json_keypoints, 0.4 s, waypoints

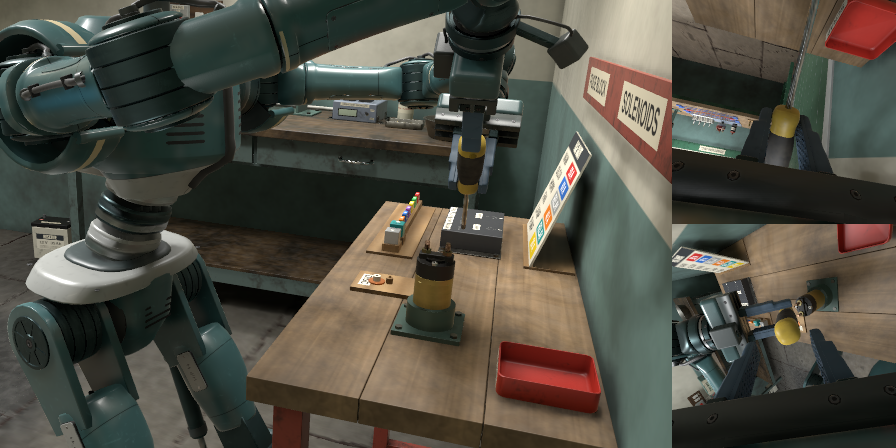R 521 -33 333, -14 66 -74, 15 -72 -67, 55. L 504 39 246, 14 -69 -71, 98 21 -1, 27. Base. Camera 705 -766 428, -41 86 -30, 89 45 6
{"right": {"points": [537.4, -111.6, 421.5, 515.4, -5.4, 358.0, 527.0, -59.7, 307.4]}, "left": {"points": [487.6, 121.5, 331.2, 527.2, 43.7, 245.6, 481.5, 33.9, 246.1]}, "base": [0.0, 0.0, 0.000]}

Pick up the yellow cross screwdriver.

{"right": {"points": [521.1, -67.9, 367.3, 499.0, 37.8, 302.8, 510.6, -17.0, 252.8]}, "left": {"points": [487.5, 121.6, 331.5, 514.2, 41.0, 246.0, 494.4, 36.8, 246.2]}, "base": [-0.3, 0.1, 0.000]}
